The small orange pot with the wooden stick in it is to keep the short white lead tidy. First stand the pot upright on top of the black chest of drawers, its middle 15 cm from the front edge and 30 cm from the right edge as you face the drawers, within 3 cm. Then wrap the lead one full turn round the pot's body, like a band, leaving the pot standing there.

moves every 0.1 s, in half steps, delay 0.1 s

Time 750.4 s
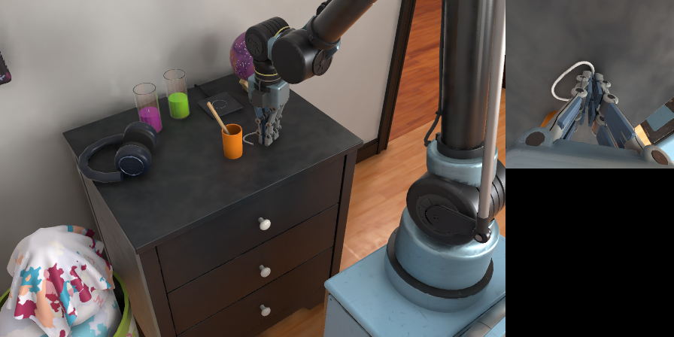C540 R502678498500600500577500436003

R490498481500574500500
R489498479500574500500
R488498481500574500500
R488496481500572500500
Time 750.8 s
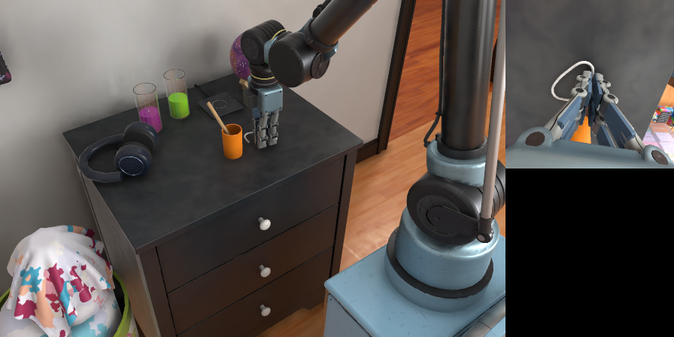C540 R499678494500600500533500406003

R490496483500564500500
R491498485500554500500
R495498488500540502500
R498498491500526502500
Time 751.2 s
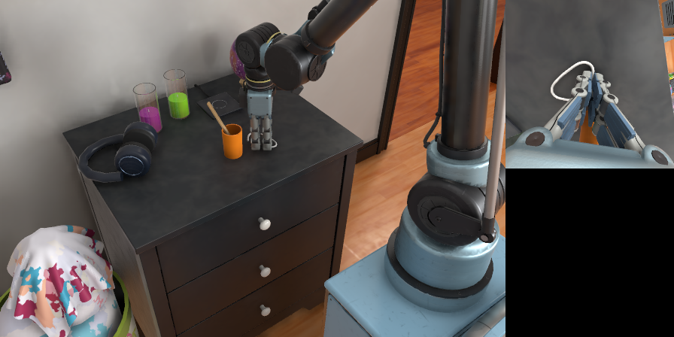C540 R497678490500600500487500401003

R499496496500512500500
hold
hold
hold
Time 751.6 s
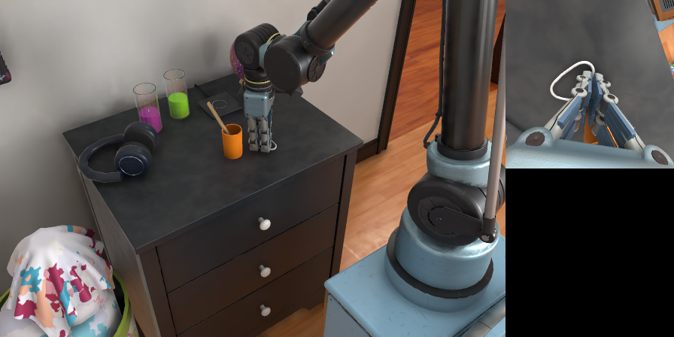C540 R496678490500600500475500403003

R500498498500500500509
hold
R500496498502500500510
R500494498502500500507
